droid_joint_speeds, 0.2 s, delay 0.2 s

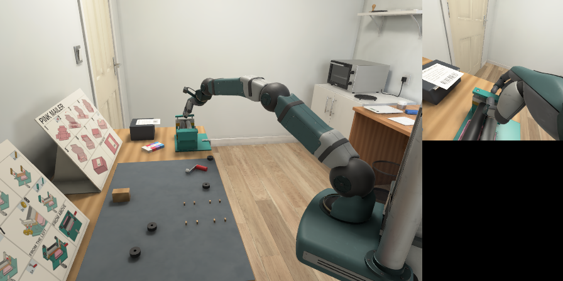R joints 18 54 47 33 42, 842 -212 104, 38 30 -88, 65 -76 1, 4, tips 18 32 106, 19 58 107, 6 45 65. Torso joints 470. Base. Camera 18 776 527, 51 -76 -39, -83 -56 1

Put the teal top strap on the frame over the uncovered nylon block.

[0.00, 0.02, 0.09, -0.11, 0.00, 0.98, 0.000, 0.000, 0.000, 0.000, 0.000, 0.000, 0.000, 0.000, 0.000, 0.000, 0.000, 0.000, 0.00]
